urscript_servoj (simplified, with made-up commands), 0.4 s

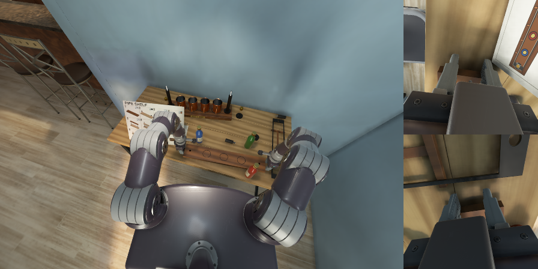R joints 30 75 29 60 -2 15 68, 415 -398 24, 1 -2 -100, -99 11 -1, 41. L joints 0 76 28 58 -1 17 85, 480 186 24, 1 1 -100, 99 -11 1, 40. Torso joints 887. Base. Camera 15 5 970, 54 5 -84, 9 -100 0
right: servoj([0.5281, 1.3061, 0.5060, 1.0542, -0.0391, 0.2593, 1.1936])
right: rq_move(145)
left: servoj([-0.0072, 1.3294, 0.4919, 1.0096, -0.0198, 0.2979, 1.4850])
left: rq_move(147)
set_torso([0.887])
set_base([0.000, 0.000, 0.0000])

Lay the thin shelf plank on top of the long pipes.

right: servoj([0.4665, 1.1437, 0.5329, 1.1766, 0.0061, 0.2853, 1.1971])
left: servoj([0.0262, 1.1632, 0.5203, 1.1300, 0.0081, 0.3236, 1.4406])
set_base([0.000, 0.000, 0.0001])
